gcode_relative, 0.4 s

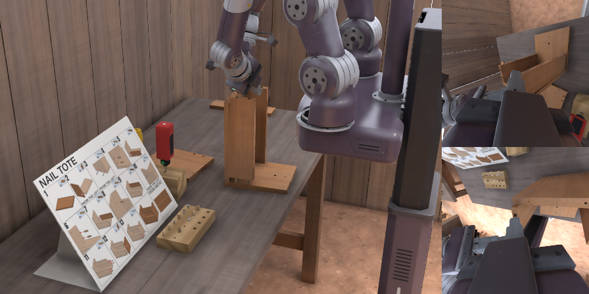R 374 -115 1081, -10 50 -86, 8 -86 -51, 0. L 316 -82 1088, -12 -75 -66, 29 60 -74, 0. Base. Camera -186 1461 1663, 33 -84 -42, -93 -37 0

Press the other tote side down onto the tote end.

T1 G91 G1 X6.5 Y19.9 Z-0.8 A-0.4 B-2.5 C6.9 S0.0
T2 G91 G1 X14.2 Y-11.1 Z-6.0 A0.3 B6.3 C13.5 S0.0
